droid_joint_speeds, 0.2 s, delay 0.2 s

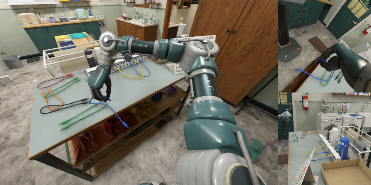R joints 110 50 -103 95 -42 79 113, 469 -120 1051, -5 -1 -100, -32 95 1, 8, tips 16 35 124, 24 58 126, 7 59 125, -10 43 56, -22 42 50. Torso joints 653. Base. Head -36 43. Camera 120 -53 1379, 59 -43 -68, -59 -81 0

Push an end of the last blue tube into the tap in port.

[0.18, -0.44, 0.05, -0.85, 0.18, 0.76, -0.51, 1.00, 0.000, 0.000, 0.000, 0.000, 0.000, 0.000, 0.000, 0.000, 0.000, 0.000, 0.000, 0.000, 0.000, 0.000, 0.000, -0.004, 0.000, 0.000, 0.00, 0.00, 0.00]
